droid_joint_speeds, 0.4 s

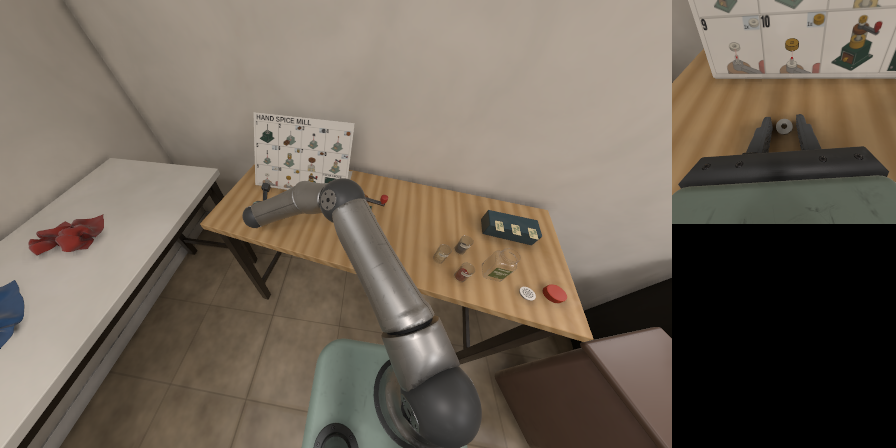R joints -29 70 39 74 -114 59 -64, 614 501 16, 81 5 -59, 6 -100 0, 34. Torso joints 551. Base. Head 9 51. Camera 7 162 696, 62 9 -78, 15 -99 0

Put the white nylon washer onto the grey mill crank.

[0.00, 0.00, 0.00, -0.01, 0.00, 0.00, -0.01, 1.00, 0.000, 0.000, 0.000, 0.000, 0.00, 0.00]
